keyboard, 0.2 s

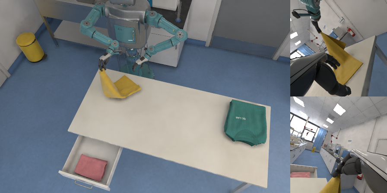R -378 1526 1189, -14 71 -69, -68 -58 -45, 0, tips 1 57 119, 19 31 117, 11 59 128. L -122 1745 1362, -27 94 -21, 75 34 57, 70, tips 15 -4 124, 21 -89 125, 4 -89 125. Base. Camera 2678, -3 85 52, 100 3 0

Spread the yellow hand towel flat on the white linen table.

R> d11 s2 B 1 -11 0.0
